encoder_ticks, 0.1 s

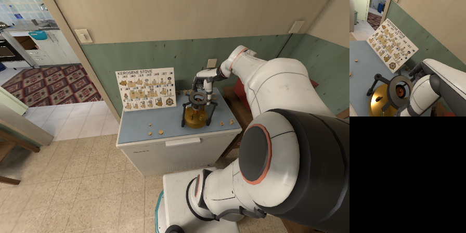R joints 24 -11 117 20 58 -76, 535 -83 259, 3 2 -100, 94 33 4, 89, tips 21 -9 176, 21 141 178, 9 62 105, -14 57 93, -31 56 84. Torso joints 495. Base. Head -8 50. Camera 17 145 708, 64 -9 -77, -14 -99 0
2318,1928,3374,2275,2703,1183,89,21,-9,176,21,141,178,9,62,105,-14,57,93,-31,56,84,495,0,0,2048,1956,2616

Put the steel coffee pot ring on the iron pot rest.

2331,1919,3331,2237,2763,1190,90,21,-9,176,21,141,178,9,62,105,-14,57,94,-30,56,84,496,0,0,2048,1956,2616
